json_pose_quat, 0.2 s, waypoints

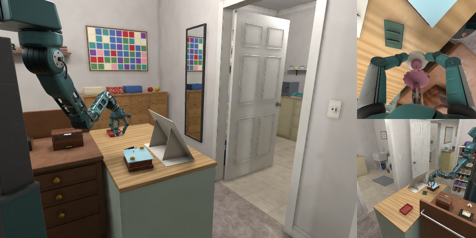R 572 118 154, 0 0 -100, -86 51 0, 42, tips 0 -30 152, 26 15 152, -25 14 152. Base. Camera -422 -773 545, 88 41 -23, 43 -90 1
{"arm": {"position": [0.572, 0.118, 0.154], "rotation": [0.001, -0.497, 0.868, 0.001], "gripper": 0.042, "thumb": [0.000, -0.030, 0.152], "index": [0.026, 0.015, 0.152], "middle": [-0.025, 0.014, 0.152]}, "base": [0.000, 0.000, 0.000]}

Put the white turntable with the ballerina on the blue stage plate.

{"arm": {"position": [0.562, 0.092, 0.154], "rotation": [0.001, -0.435, 0.900, 0.001], "gripper": 0.027, "thumb": [0.000, -0.019, 0.148], "index": [0.014, 0.007, 0.147], "middle": [-0.012, 0.005, 0.147]}}
